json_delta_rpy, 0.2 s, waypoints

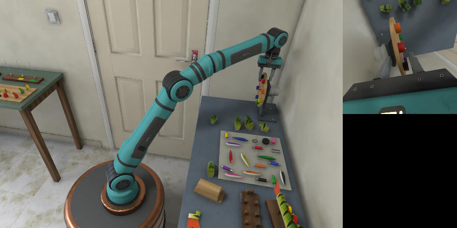R 765 497 245, 0 0 -100, -100 -3 0, 46. Base. Camera 518 -733 875, -18 77 -61, 97 22 0

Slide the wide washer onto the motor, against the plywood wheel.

{"arm": {"position": {"x": 0.2, "y": -0.7, "z": 25.3}, "rotation": {"roll": 0.2, "pitch": -0.2, "yaw": 0.0}}, "base": {"forward": 0.4, "left": 0.1, "turn_left": 0.0}}
